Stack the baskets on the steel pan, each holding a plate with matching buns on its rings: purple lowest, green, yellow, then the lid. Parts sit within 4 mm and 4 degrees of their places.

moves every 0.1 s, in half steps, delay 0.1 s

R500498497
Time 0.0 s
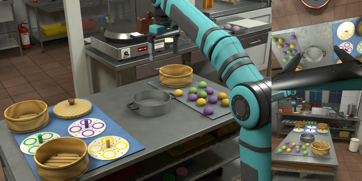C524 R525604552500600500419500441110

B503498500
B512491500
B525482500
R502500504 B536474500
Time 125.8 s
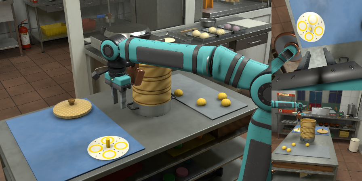C524 R476648527500600500436500577044

R450590436500478500500
R459578447500482500500
R473554462499488501500
R486528480499494501500
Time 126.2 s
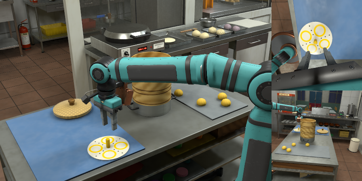C524 R468663517501600501427500569044

hold
hold
hold
hold
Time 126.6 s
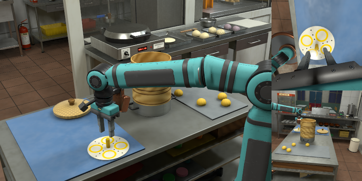C524 R466666515500600500426500568044

hold
R503498500
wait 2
R503516500
R503536500
R503558500
R503564500
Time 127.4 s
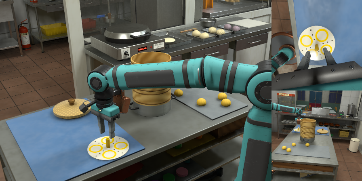C524 R467669515500600500426500568044

R503554500
R503538500
R501518499
hold
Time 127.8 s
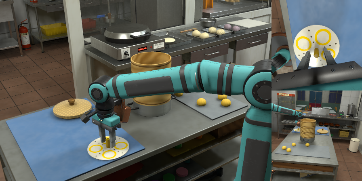C524 R467679516500600500426500568044

hold
R503498500500500500460
R503498500500500500460
R503498500500500500460
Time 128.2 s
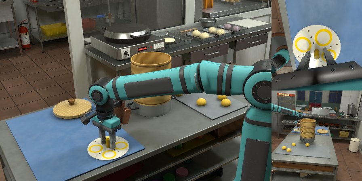C524 R467680516500600500426500568034

R501498499500500500477
hold
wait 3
R503468500
R505438506500502500500
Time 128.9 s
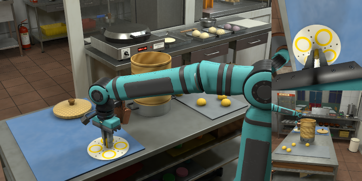C524 R467680516500600500426500568015

R513402518501508501500
R521384532501512501500
R530374546500514500500
R532374555500512500500
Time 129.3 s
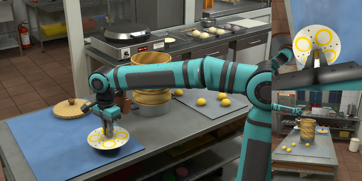C524 R468666518500600500429500570015

R535376562500512500500
R537378562500514500500
R540380566500514500500
R542384568500514500500
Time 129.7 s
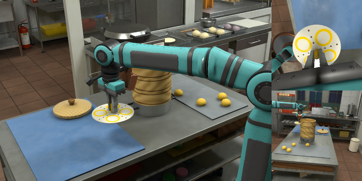C524 R475642530500600500435500576015

R542386571500514500500
R546388574501514498500
R548394579501514498500
R551400586501514498500
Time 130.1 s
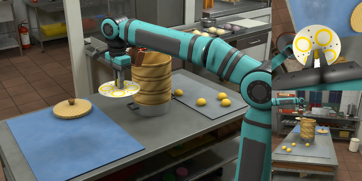C524 R481625541500600500441500581015

R554412594500514500500
R558424601500514500500
R564444609500514500500
R566462615501514498500
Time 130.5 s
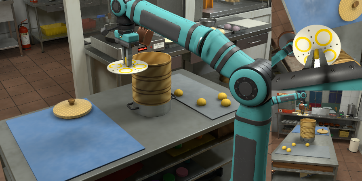C524 R491608559500600499449500586015

R569478621503514499500
R571490621503514499500
R570500620502514501500
R568504619500512500500
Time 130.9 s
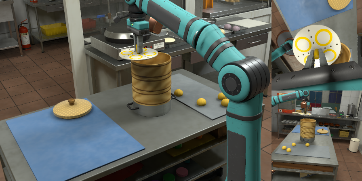C524 R501604577500600500456500590015

R559508605501512498500
R548508585501510498500
R531506550
R515502521
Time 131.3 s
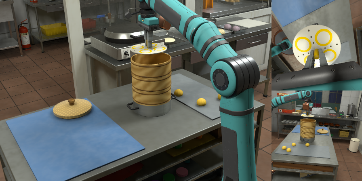C524 R512605596500600499462500593015

hold
hold
hold
hold
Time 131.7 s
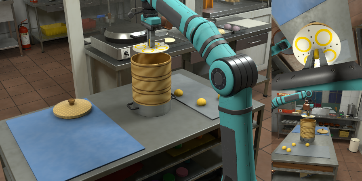C524 R513606599500600500463500593015

R499500497
hold
hold
R499498497
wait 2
R501520498
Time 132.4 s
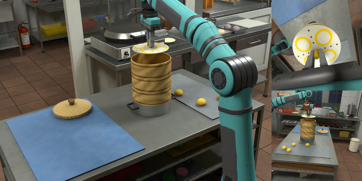C524 R513606599500600500463500593015

R501542496
R501564496
R501572496
R501580498
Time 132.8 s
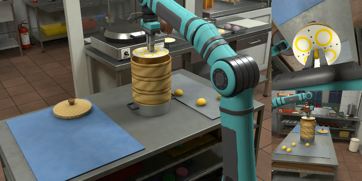C524 R513614599500600500463500593015

R501584498
R501578498
R501564498
R501544498
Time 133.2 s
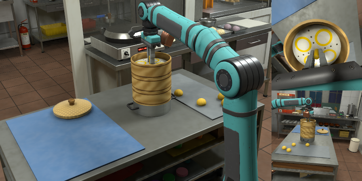C524 R513629599500600500463500593015

R501526496500500500519
R501512496
hold
hold
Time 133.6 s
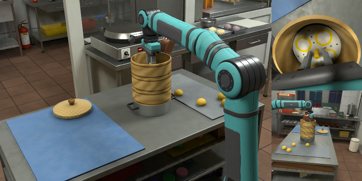C524 R513634599500600500463500593034

hold
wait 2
R501470498
R503440499
R503404499502496501500
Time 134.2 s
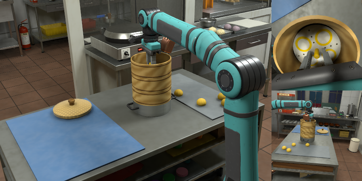C524 R513630599500600500463500593034

R507388498502494501525
R529396497500488500500
R556420495500484500500
R591456496500478500500
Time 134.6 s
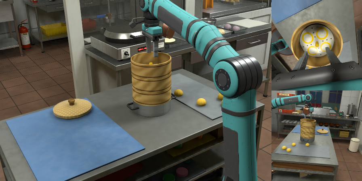C524 R516614599500600500459500591059

R615486494500474500500
R629514493500472500500
R630534493500470500500
R626550493501470498500
